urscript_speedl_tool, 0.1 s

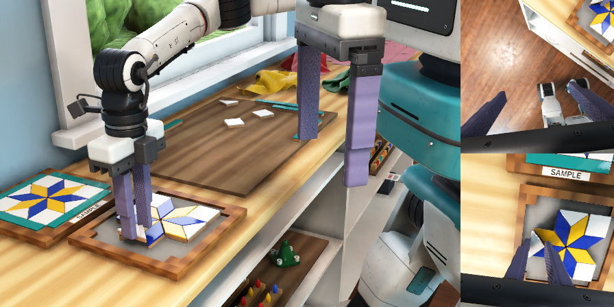R -164 440 749, 0 100 0, 49 0 87, 29. L 109 233 559, 0 100 0, -22 0 97, 128. Base. Camera 485, -1 39 92, 100 2 0

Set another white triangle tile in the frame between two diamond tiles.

speedl(in_tool([0.000, -0.001, 0.024, 0.00, 0.00, 0.00]), a=5) # right
rq_move(208) # right
speedl(in_tool([0.000, 0.000, 0.000, 0.00, 0.00, 0.00]), a=5) # left
rq_move(0) # left
set_base([0.000, 0.000, 0.00])
